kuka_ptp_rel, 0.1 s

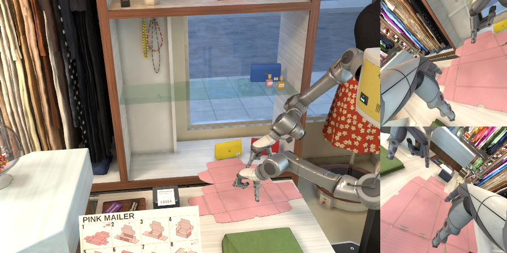R joints 28 33 -59 116 5 -84 71, 560 -104 158, 2 1 -100, 100 0 2, 71, tips 9 -10 133, 17 108 136, 7 47 80, -11 43 71. L joints 37 33 -49 94 46 -49 4, 675 80 155, 8 -9 -99, -64 76 -12, 74, tips 9 10 133, 17 -112 134, 6 -47 81, -11 -44 72. Torso joints 920. Base. Camera 1058 1336 1118, -11 -89 -45, -99 13 -3

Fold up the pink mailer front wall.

R: PTP_REL {A1 -0.01, A2 -0.42, A3 0.00, A4 -0.20, A5 0.03, A6 -0.24, A7 -0.66}
R: GRIP(71.3)
L: PTP_REL {A1 -0.04, A2 -0.04, A3 -0.02, A4 -0.10, A5 -0.01, A6 0.09, A7 -0.06}
L: GRIP(73.4)
SET_torso({t1 0.8})
